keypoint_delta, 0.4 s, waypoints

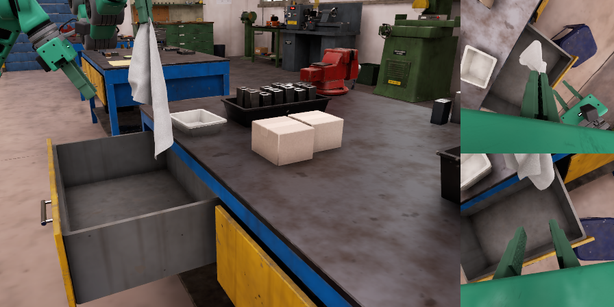R -320 176 846, 48 87 13, 27 0 -96, 39. L -187 27 878, 12 98 -17, -69 -4 -72, 2. Base. Camera 603, 0 36 93, 100 1 0

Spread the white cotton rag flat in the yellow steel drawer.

R514504526518499473489499469 L500500500497500497503500503 B500500500
